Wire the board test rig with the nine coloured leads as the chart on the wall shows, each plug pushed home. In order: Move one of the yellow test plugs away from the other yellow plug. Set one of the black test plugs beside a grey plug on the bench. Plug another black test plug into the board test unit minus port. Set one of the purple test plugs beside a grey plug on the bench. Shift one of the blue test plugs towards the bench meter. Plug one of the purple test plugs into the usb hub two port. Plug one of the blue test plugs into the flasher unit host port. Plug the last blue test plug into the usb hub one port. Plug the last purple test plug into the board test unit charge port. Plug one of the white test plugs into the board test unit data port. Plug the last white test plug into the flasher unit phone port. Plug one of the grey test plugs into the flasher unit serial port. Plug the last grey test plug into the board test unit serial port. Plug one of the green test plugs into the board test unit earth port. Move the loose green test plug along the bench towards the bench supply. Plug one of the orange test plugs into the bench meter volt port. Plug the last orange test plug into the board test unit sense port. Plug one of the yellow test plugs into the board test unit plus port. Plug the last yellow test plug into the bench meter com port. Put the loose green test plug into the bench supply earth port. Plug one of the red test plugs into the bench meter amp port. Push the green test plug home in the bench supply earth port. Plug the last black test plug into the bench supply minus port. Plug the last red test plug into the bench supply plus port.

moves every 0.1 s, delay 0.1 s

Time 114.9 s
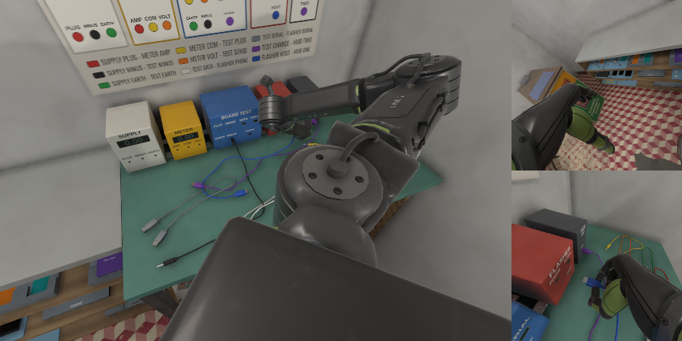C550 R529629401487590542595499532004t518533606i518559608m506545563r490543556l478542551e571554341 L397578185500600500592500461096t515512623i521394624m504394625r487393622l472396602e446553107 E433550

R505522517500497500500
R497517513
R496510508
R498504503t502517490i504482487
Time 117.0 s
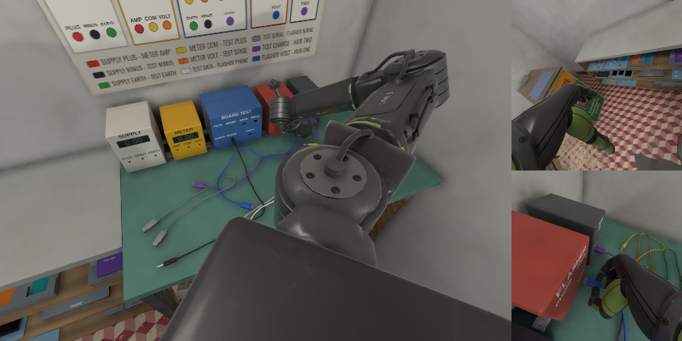C550 R530638411481591538593505537004t518533606i518559608m506546563r490544555l478542551e567554344 L397578185500600500592500461096t515512623i521394624m504394625r487393622l472396602e447553107 E433550

hold
R500499501
R499498502
R498498503
R498499504
R497499504
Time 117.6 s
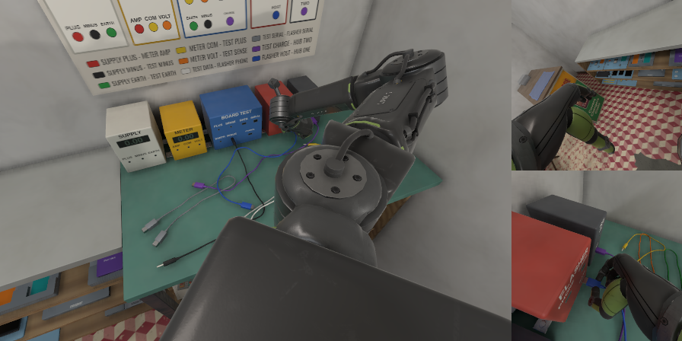C550 R530638412481591537593504537004t518533606i518559608m506546563r490544555l478542551e567554345 L397578185500600500592500461096t515512623i521394624m504394625r487393622l472396602e447553107 E433550

R497499503t501507497r500499501
R497499502t502509496i503488492
R497499502t502511495i503486491
Rt502514493i503484489
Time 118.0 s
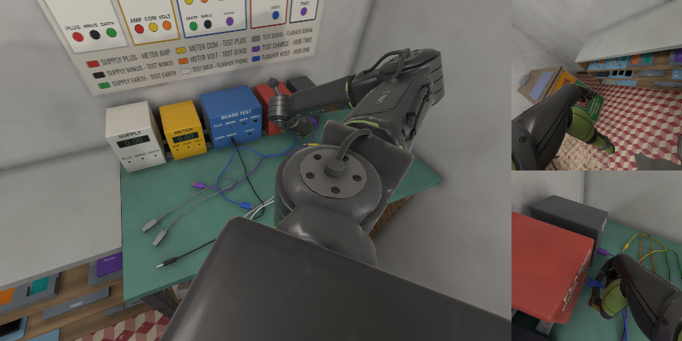C550 R530638413481591537593504537004t518533606i519559608m506546563r490543556l478542551e566554346 L397578185500600500592500461096t515512623i521394624m504394625r487393622l472396602e446553107 E433550

Rt502516492i502483488
Rt503518490i503481486
Ri504480486
Rt504519490
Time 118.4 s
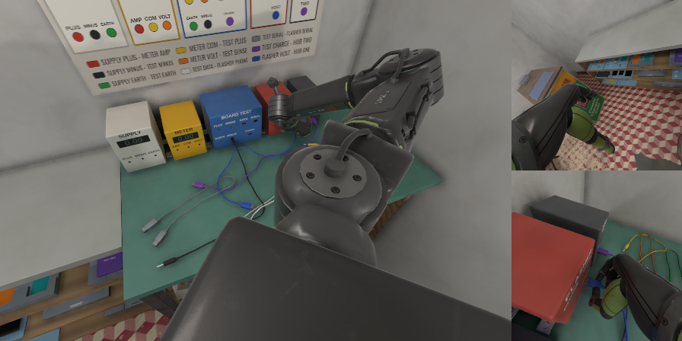C550 R530638413481591538593504537004t517533606i518559608m506546563r490543556l478542551e566554346 L397578185500600500592500461096t515512623i521394624m504394625r487393622l472396602e447553107 E433550

R497499503
R495499504500501502500
R494498506
R493498507
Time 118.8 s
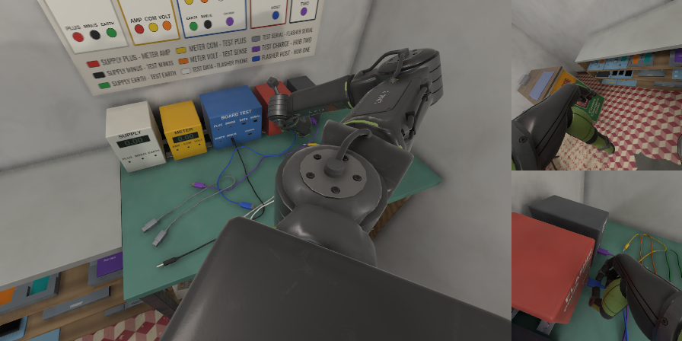C550 R529638414480591538593505536004t517534606i518559608m506546563r490543556l478542551e565554346 L397578185500600500592500461096t515512623i521394624m504394625r487393622l472396602e446553108 E433550

R493498508
R493498509
R493498509
R493499507
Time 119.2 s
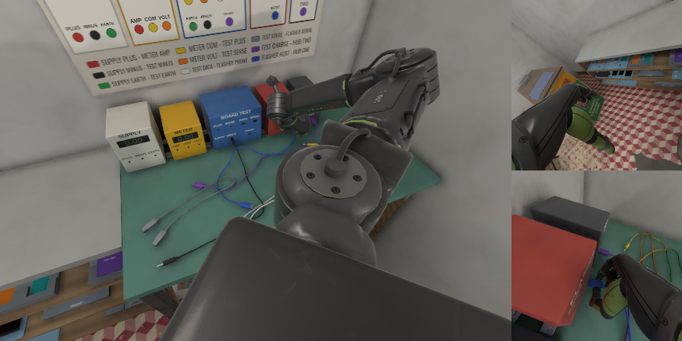C550 R528637415480591538593506535004t516534605i518560608m506546563r490543556l478542551e564554347 L397578185500600500592500461096t515512623i521394624m504394625r487393622l472396602e446553108 E433550

hold
R495500504
R495500504
hold
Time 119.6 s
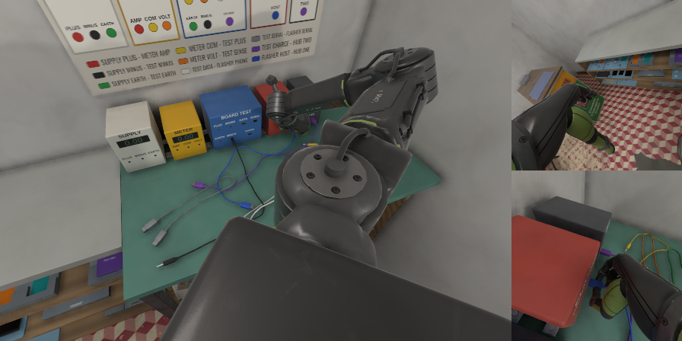C550 R528637416480590538593506535004t516534605i518560608m506546563r490543556l478542551e564554347 L397578185500600500592500461096t515512623i521394624m504394625r487393622l472396602e446553108 E433550

hold
R494499505
R496499503
R499499500
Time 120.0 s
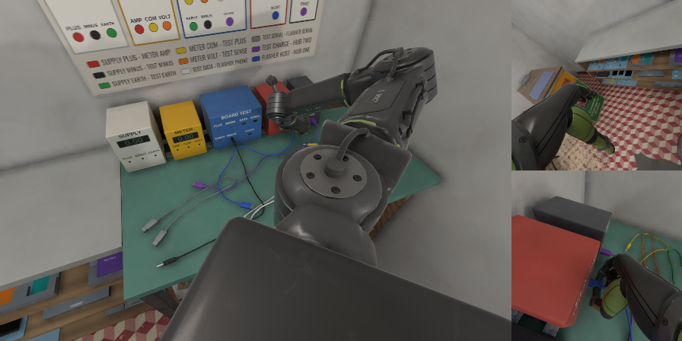C550 R528638416480590538593506535004t516534605i518560608m506546563r490543556l478542551e564554347 L397578185500600500592500461096t515512623i521394624m504394625r487393622l472396602e446553108 E433550

R500500499
R500500498
R499499499
R499499501t504515493i504483488r500500499
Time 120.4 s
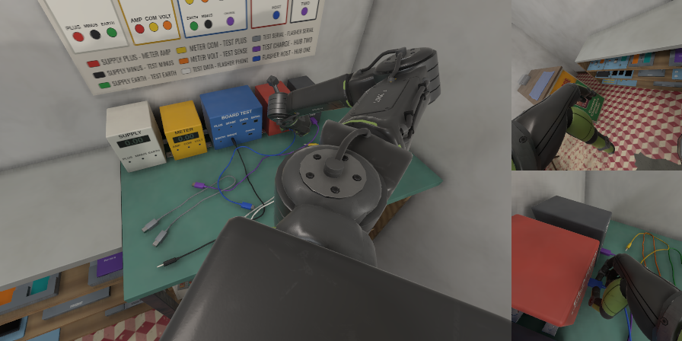C550 R529638415480590538593506536004t518534606i518559608m506546563r490543556l478542551e565554346 L397578185500600500592500461096t515512623i521394624m504394625r487393622l472396602e447553107 E433550

R498499502t503510496i503486491m500500499r500501499l500500499
Rt503508497i502488492
Rt503511496i503486491
Rt504513494i504485489
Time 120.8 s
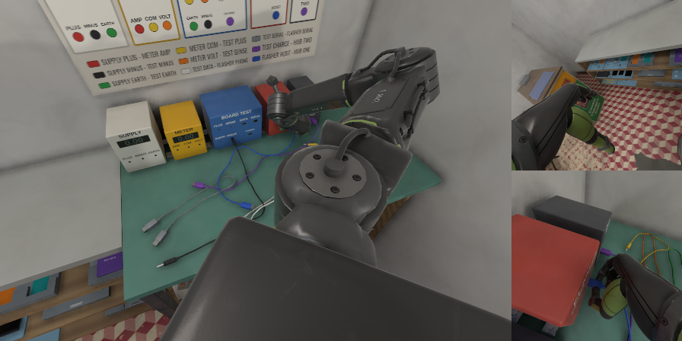C550 R529638415480590538593506536004t518533606i518559608m506546562r490544555l478542550e564554347 L397578185500600500592500461096t515512623i521394624m504394625r487393622l472396602e447553107 E433550

Rt503512495i503486491m500500501
Rt501505498i501494496m500500501
Rt500499500i500501500m500500499
Rt500497501i499503500m500500499
Rt500494501i499505500
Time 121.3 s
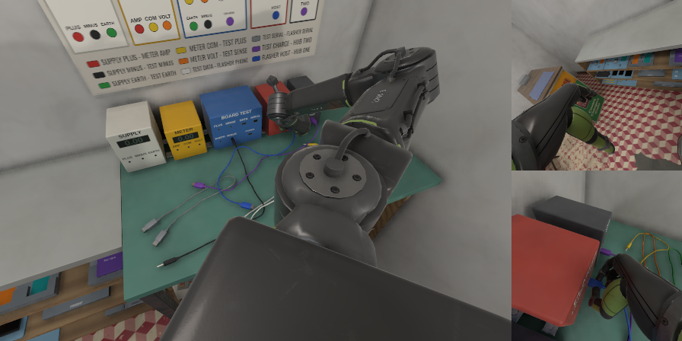C550 R528638415480590538593506536005t517533606i518560608m506546562r490544555l478542550e564554347 L397578185500600500592500461096t515512623i521394624m504394625r487393622l472396602e447553107 E433550

Rt500493501i499507500m500499505r500500503l501498502
Rt500496500m500498507r500498506l501498505
Ri500503500m500499506r500497507l500498504
R500498499m500500506r500499504l500499506
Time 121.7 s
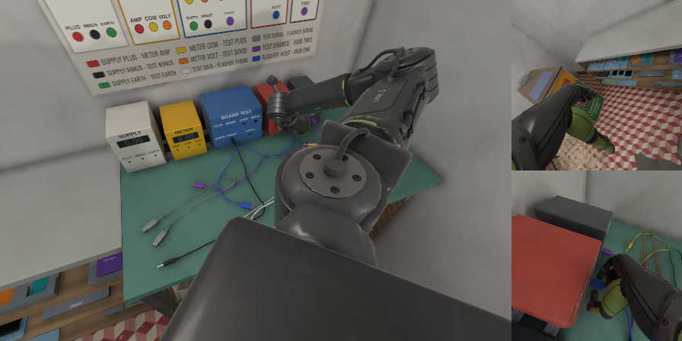C550 R528638416480590538593506536014t517526607i517567608m506544567r490542559l478540553e564554346 L397578185500600500592500461096t515512623i521394624m504394625r487393622l472396602e447553107 E433550

R501493497m500500506r500500502
R503487494r500500502l501500504
R505477487e518501485
R506468479m500500501r500500502
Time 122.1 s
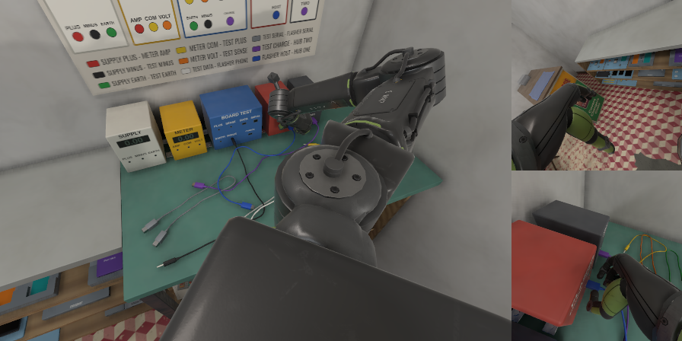C550 R529634414480590538593506536014t517526606i517567608m506544573r490541563l478539558e567553345 L397578185500600500592500461096t515512623i521394624m504394625r487393622l472396602e447553107 E433550

R501470472498507502500m500500501r500500502l500500501
R493478467494517504500
R484489469492522507500r500499501
R480498473491523508500e489508510
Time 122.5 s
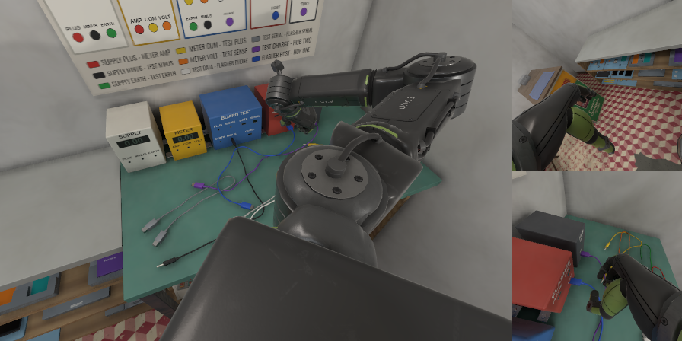C550 R529623401481591536597512519014t517526606i518567608m506544574r490541565l478539560e573553339 L397579185500600500592500461096t515512623i521394624m504394625r487393622l472396602e446553108 E433550

R479503475491523510500e490509509
R480503474492524511500e492507507
R480502473494524512500e495506504
R479502473495524512500e496506503
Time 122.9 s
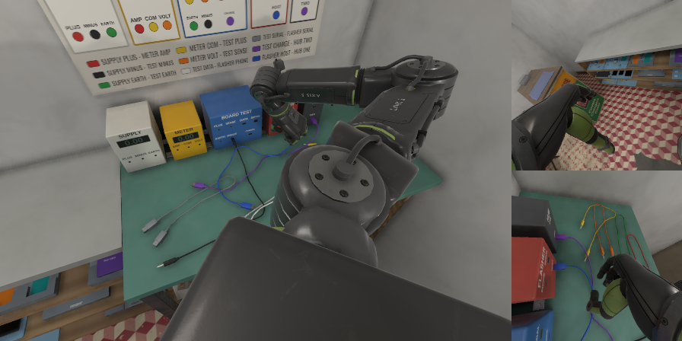C550 R520624390479592532595527482014t517526606i518567608m506544574r490541566l478539560e570556342 L397578185500600500592500461096t515512623i521394624m504394625r487393622l472396602e447553107 E433550

R478502472497525510500
R478502472498526508500
R478502472499526505500
R478502472499526502500
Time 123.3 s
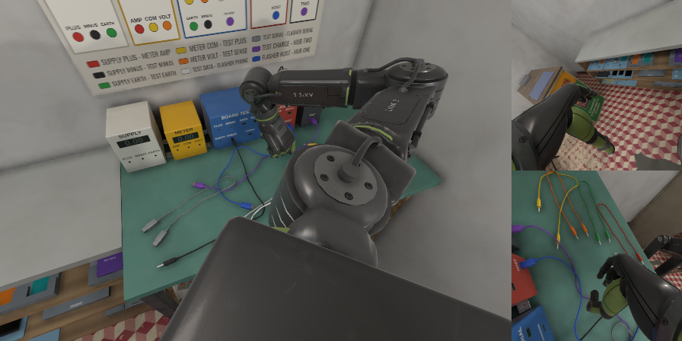C550 R511625378480591537576538448014t517526606i518567608m506544574r490541566l478539560e567558344 L397579185500600500592500461096t515512623i521394624m504394625r487393622l472396602e447553107 E433550

R479502474499527499500
R480502475498527497500
R481502475497526494500
R481502476496525493500
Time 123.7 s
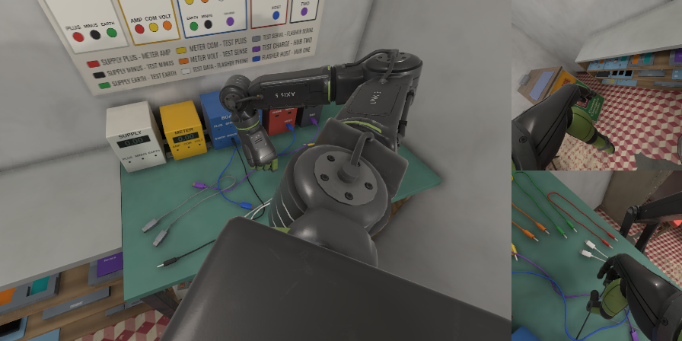C550 R503626366499592540550535421014t517526606i518567608m506544574r490541566l478539560e560556350 L397579185500600500592500461096t515512623i521394624m504394625r487393622l472396602e447553107 E433550

R482502478494524492500
R483502479492524491500
R483501479491524491500
R484501479490523491500
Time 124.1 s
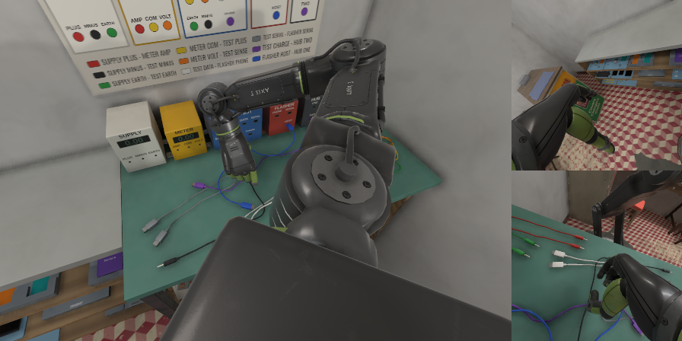C550 R496627356524593527521522405014t517526606i518567608m506544574r490541566l478539560e547554356 L397579185500600500592500461096t515512623i521394624m504394625r487393622l472396602e447553107 E433550

R484502478489523492500
R484503478489523493500
R485508480490522495500
R487515482492519497500
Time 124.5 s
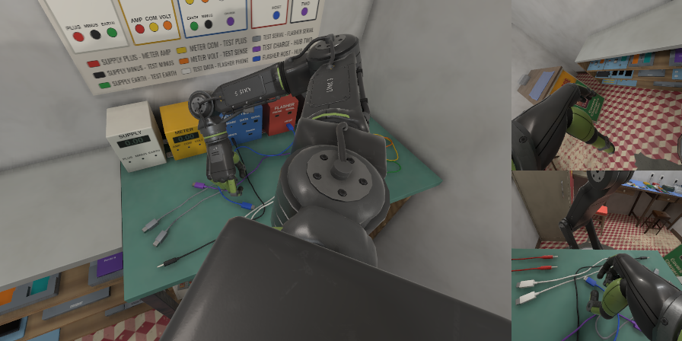C550 R490628345541591500488506401014t517526606i518567608m506544574r490541566l478539560e537553359 L397579185500600500592500461096t515512623i521394624m504394625r487393622l472396602e447553107 E433550

R492517488495512499500
R498515495498505500500
R501509499
hold
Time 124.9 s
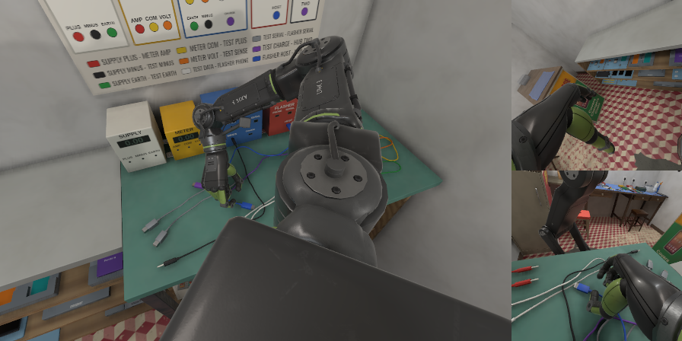C550 R487635340543590488472500404014t517526606i518567608m506544574r490541566l478539560e533555360 L397579185500600500592500461096t515512623i521394624m504394625r487393622l472396602e447553107 E433550

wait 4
R501499500
hold
hold
R506506498
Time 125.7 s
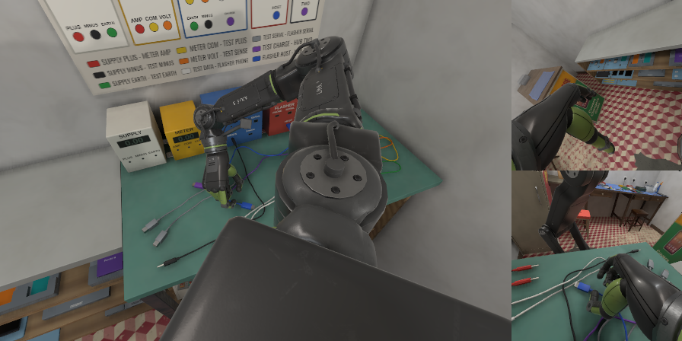C550 R487636340542590488473500404014t517526606i518567608m506544574r490541566l478539560e533555360 L397579185500600500592500461096t515512623i521394624m504394625r487393622l472396602e447553107 E433550

R510513497
R511516497
R509515497
R506512498
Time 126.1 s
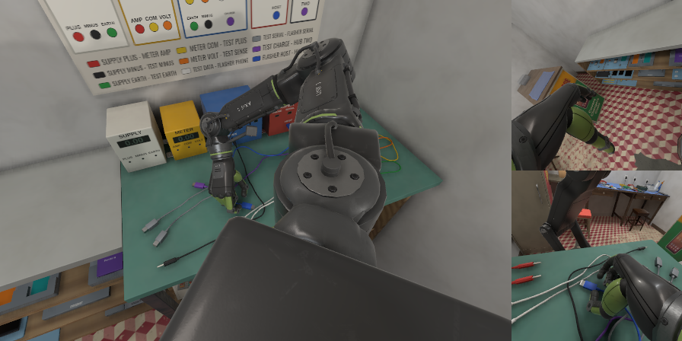C550 R491642339542590488473500404014t517526606i518567608m506544574r490541566l478539560e533556360 L397579185500600500592500461096t515512623i521394624m504394625r487393622l472396602e447553107 E433550

R503510499
R501507499
R501505499
hold
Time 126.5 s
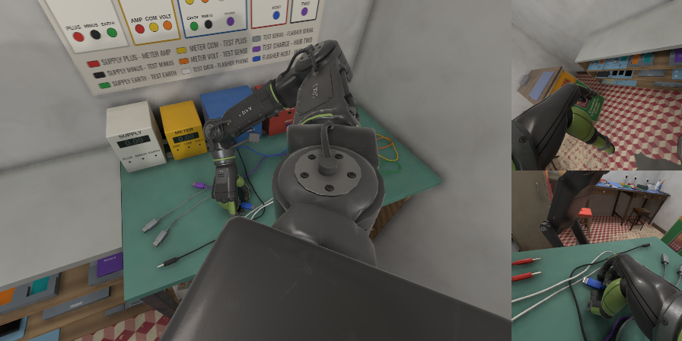C550 R492645339542590488473500404014t518526606i518567607m506544574r490541566l478539560e532557360 L397579185500600500592500461096t515512623i521394624m504394625r487393622l472396602e447553107 E433550

hold
Ri499500501
Rt498500501
Rt499505501i500496501
R501503500
Ri500495500
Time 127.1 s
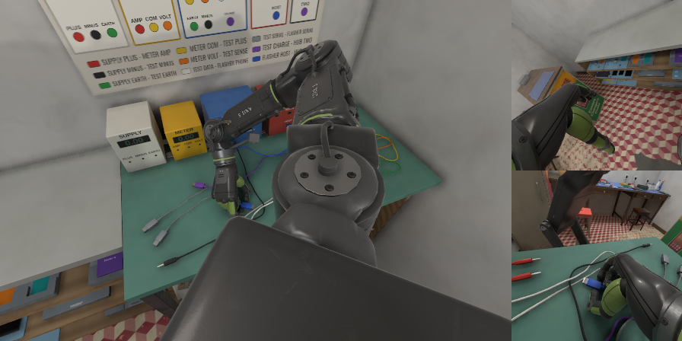C550 R492645339542590488473500404012t518528606i518566608m506544574r490541566l478539560e532557361 L397579185500600500592500461096t515512623i521394624m504394625r487393622l472396602e447553108 E433550

Ri500495500
Ri500495500
Rt499502500i501496500
Rt499498500i501496500
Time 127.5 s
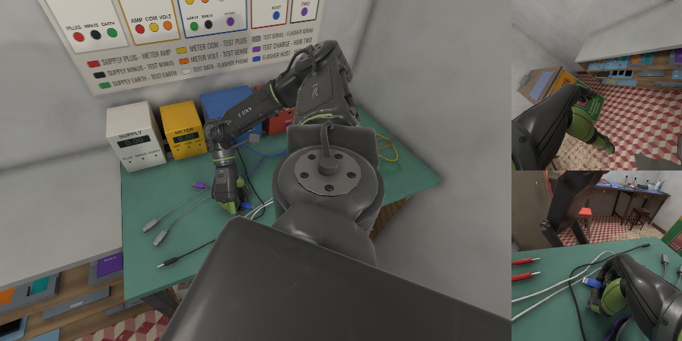C550 R492645339542590488473500404007t519530606i518561607m506544574r490541566l478539560e532557361 L397579185500600500592500461096t515512623i521394624m504394625r487393622l472396602e447553107 E433550

Rt499499500i500500501
Rt499507497i500494497m500500499r500500499l501500499
Rt500516493i502488493m500500497r500500497l501500497
Rt501521489i503483489
